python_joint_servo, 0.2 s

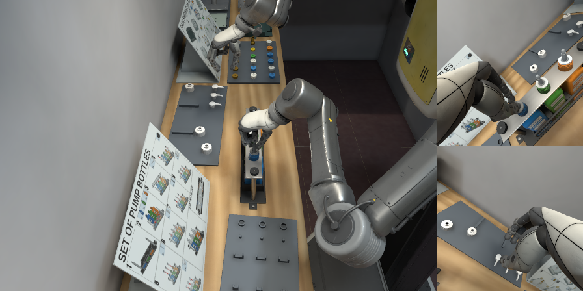R joints 82 77 -113 124 26 -47 99, 601 -303 1082, 0 1 -100, 100 0 0, 33, tips 15 26 134, 26 75 135, 7 75 135, -11 44 71. L joints 41 34 -70 128 13 -90 74, 509 25 1029, 2 -1 -100, -97 26 -2, 0, tips 16 -38 134, 18 -59 135, 7 -48 68, -11 -46 60. Torso joints 901. Base. Camera 550 769 1760, 6 -71 -70, -100 -4 -4
right.servo_j([1.426, 1.347, -1.976, 2.171, 0.459, -0.812, 1.733])
right.gripper.move(0.033)
right.move_thumb(0.015, 0.026, 0.134)
right.move_index(0.026, 0.075, 0.135)
right.move_middle(0.007, 0.075, 0.135)
right.move_ring(-0.011, 0.044, 0.071)
left.servo_j([0.709, 0.586, -1.217, 2.232, 0.220, -1.576, 1.288])
left.gripper.move(0.000)
left.move_thumb(0.016, -0.038, 0.134)
left.move_index(0.018, -0.059, 0.135)
left.move_middle(0.007, -0.048, 0.068)
left.move_ring(-0.011, -0.046, 0.060)
torso.move(0.901)
base.move(0.000, 0.000, 0.000)

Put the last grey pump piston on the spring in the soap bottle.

right.move_thumb(0.015, 0.025, 0.134)
right.move_ring(-0.011, 0.043, 0.070)
left.servo_j([0.698, 0.587, -1.223, 2.221, 0.208, -1.560, 1.287])
left.move_thumb(0.017, -0.046, 0.131)
left.move_index(0.019, -0.051, 0.133)
left.move_middle(0.007, -0.047, 0.068)
left.move_ring(-0.011, -0.045, 0.061)
